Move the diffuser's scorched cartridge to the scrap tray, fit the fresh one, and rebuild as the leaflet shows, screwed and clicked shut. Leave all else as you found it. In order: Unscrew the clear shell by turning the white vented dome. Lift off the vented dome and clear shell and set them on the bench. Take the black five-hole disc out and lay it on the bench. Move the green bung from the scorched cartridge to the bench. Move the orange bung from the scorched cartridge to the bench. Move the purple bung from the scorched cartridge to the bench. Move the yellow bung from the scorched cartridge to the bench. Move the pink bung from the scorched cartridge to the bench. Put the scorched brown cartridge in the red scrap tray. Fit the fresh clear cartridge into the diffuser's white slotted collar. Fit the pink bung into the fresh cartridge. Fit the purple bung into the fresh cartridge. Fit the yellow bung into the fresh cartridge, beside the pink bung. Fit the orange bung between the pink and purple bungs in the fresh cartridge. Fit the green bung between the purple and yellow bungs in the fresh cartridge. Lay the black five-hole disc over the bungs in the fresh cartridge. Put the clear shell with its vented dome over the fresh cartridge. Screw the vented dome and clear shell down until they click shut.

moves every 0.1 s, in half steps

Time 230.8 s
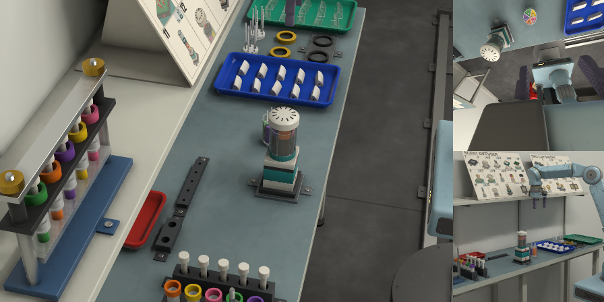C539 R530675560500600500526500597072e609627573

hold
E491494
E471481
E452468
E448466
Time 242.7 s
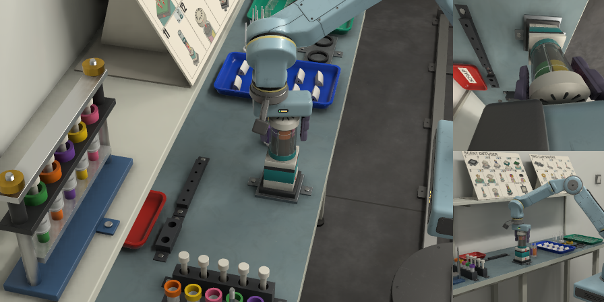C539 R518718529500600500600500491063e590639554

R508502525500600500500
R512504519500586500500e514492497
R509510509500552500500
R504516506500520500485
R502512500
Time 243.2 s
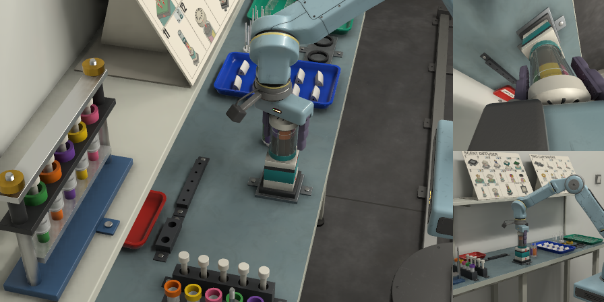C539 R520719533500600500581500442063e593638553

R502512500
hold
hold
hold
R500512498502496500500
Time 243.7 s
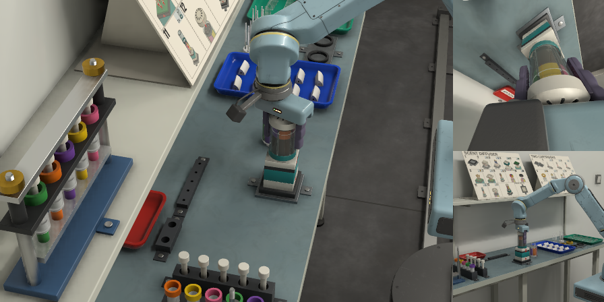C539 R520719533500600500581500442056e592638553

R498512496502486500500
R498512494500472502500
R495512488500444502500
R492512481502418500500
R494512474502398500500
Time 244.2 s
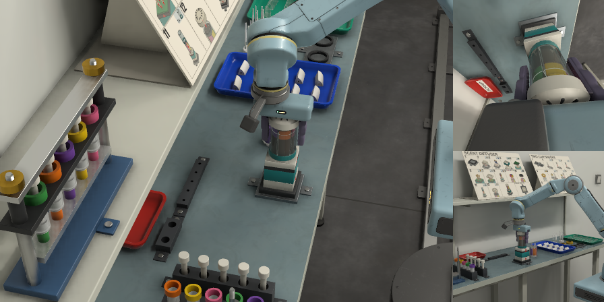C539 R519719530501600500599499485056e591639554

R500512472500390502500
R506512471500388502500
R512512473500386500500
R516512477500386500500
R521512480498388500500
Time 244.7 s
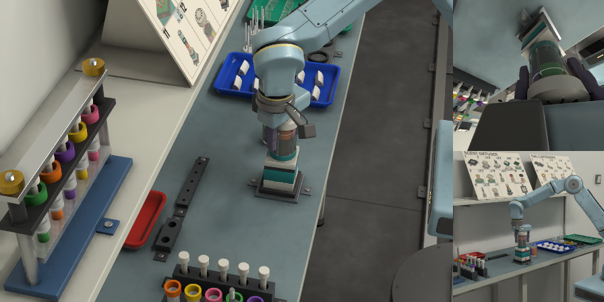C539 R522719523500600501563499578056e589639557

R525512484498388500500
R527512488498386500500
R528512494498388500500
R528512500498388500500
R529512506498388500500e501496538
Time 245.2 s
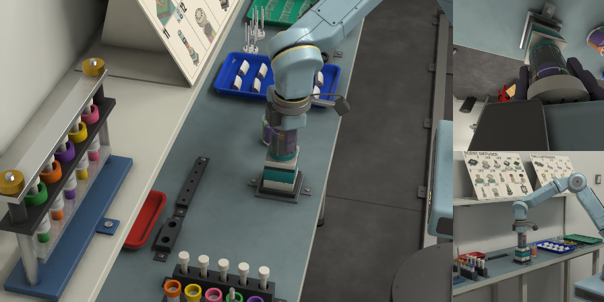C539 R528719522499600501475499597056e590637563

R527510512498386498500
R523510516498386498500
R518510519498390498500
R514510523498390498500
R510510523500392498500
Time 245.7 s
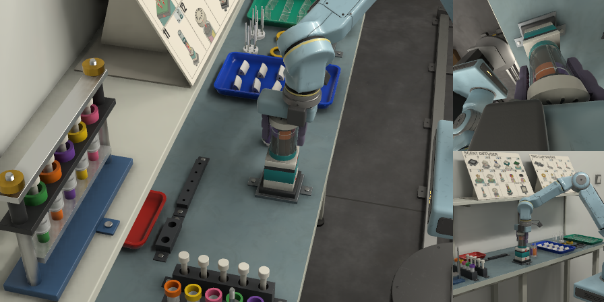C539 R533719527499600500405499530056e592636573

R504510526500392498500
R498510524500396498500
R494510525500394498500
R490510523500396498500e474522546
R485510519500394498500e457542566
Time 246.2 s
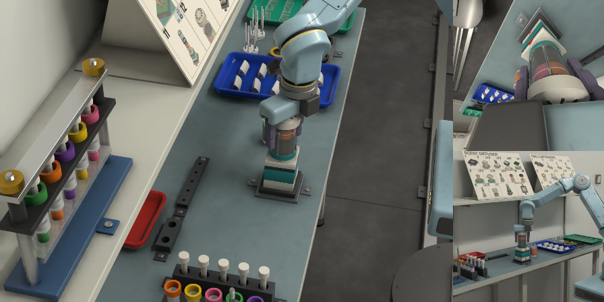C539 R531719533499600500427499432056e589638583

R481510518500390498500e440564583
R479510512500396498500e440570575
R483510507500418498500e457552543
R488510503502444500500e477528516
R492510503502462500500
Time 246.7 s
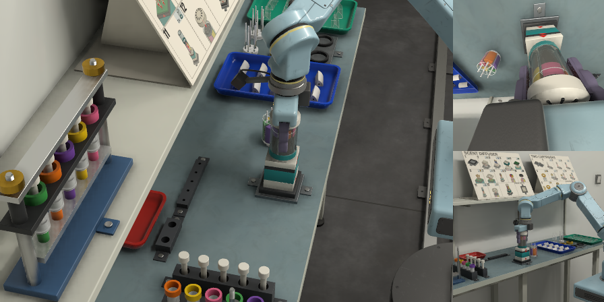C539 R527719536500600500491500400056e578651597

R494510502500474500500
hold
hold
R500510500502498500510
R500510500502498500507
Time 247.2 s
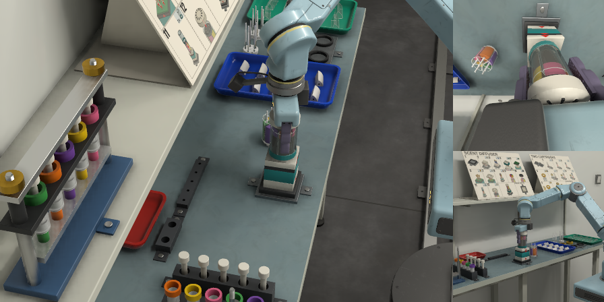C539 R526719536500600500499500400063e578652597

hold
hold
hold
R500502504
R501496508500500500500
R510494505500534500500e527466480
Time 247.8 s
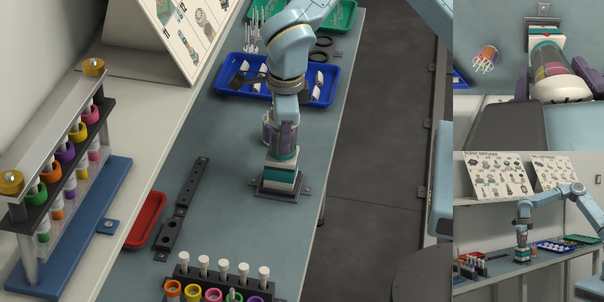C539 R526719536500600500499500400063e578651597

R522494496502576500500e554434442
R527496488502598500500e564428419
R523498486500602500500e556444423
R519498484500600500500e538466445
R516498479500598500500
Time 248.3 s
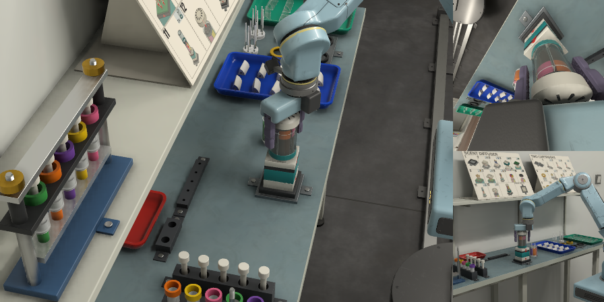C539 R533718533500600500419500442063e591637580

R514500475500600500500
R510500473500602500500
R504500472500600500500
R496500472500602500500
R492500473500604500500
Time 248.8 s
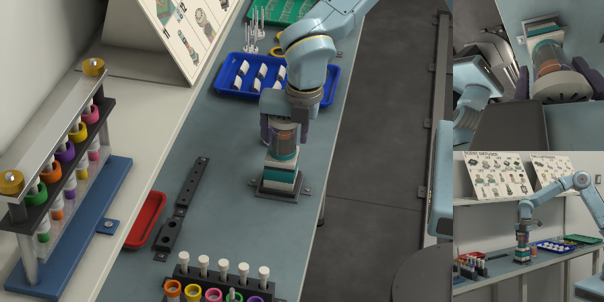C539 R534718527500600500403500523063e594635571

R488500475500604500500
R482500475500606500500
R476500480500608498500
R473500484500610498500
R471502492502610500500
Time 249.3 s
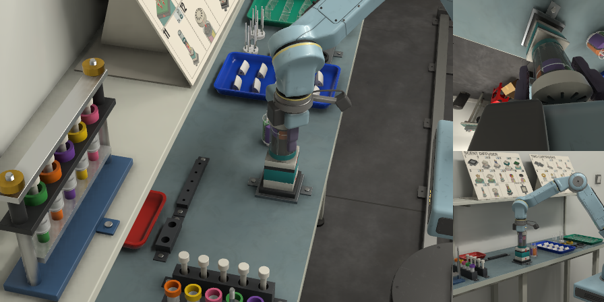C539 R528718521500600500478500597063e592636561

R472502496502608500500
R470500504500608500500
R471500510500610500500e489510485
R473500516500610500500
R477500520500612500500
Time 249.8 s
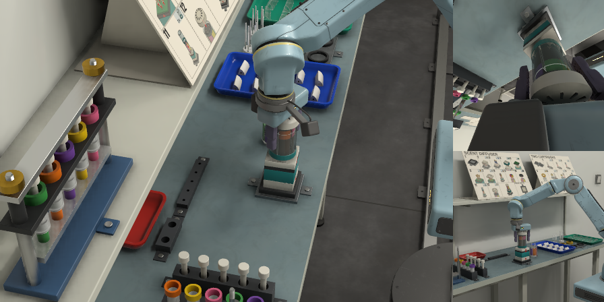C539 R521718523500600500565499576063e590639555

R484500523500608500500
R488500527500610500500
R492500531500608502500
R498498530500608502500
R508500525500600500500
